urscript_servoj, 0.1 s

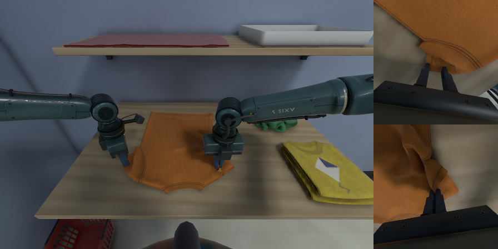R joints 107 30 -116 109 -82 69 -109, 418 -106 799, 1 0 -100, 5 -100 0, 3. L joints 110 46 -123 107 99 -69 -8, 442 217 797, 0 -1 -100, -90 -44 0, 29. Torso joints 265. Base. Head 0 38. Camera 116 0 1205, 79 0 -62, 0 -100 0
servoj([1.8620, 0.5282, -2.0266, 1.8953, -1.4245, 1.2072, -1.9102]) # right
rq_move(248) # right
servoj([1.9253, 0.7988, -2.1412, 1.8705, 1.7295, -1.2036, -0.1427]) # left
rq_move(188) # left
set_torso([0.265])
set_base([0.000, 0.000, 0.0000])
set_head([-0.0015, 0.6633])

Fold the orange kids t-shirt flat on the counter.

rq_move(255) # right
servoj([1.9162, 0.7971, -2.1434, 1.8684, 1.7223, -1.1962, -0.1410]) # left
set_head([-0.0015, 0.6616])
